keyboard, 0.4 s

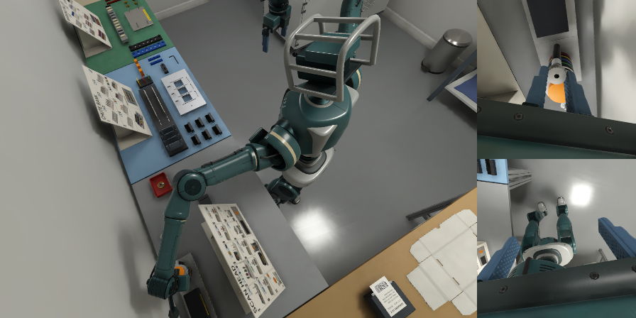R 116 652 849, 0 100 0, 66 0 75, 110. L -258 975 -24, 0 100 1, -100 0 -6, 24. Base. Camera 2004, -4 90 44, 100 5 0

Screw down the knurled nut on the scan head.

L> q51 z15
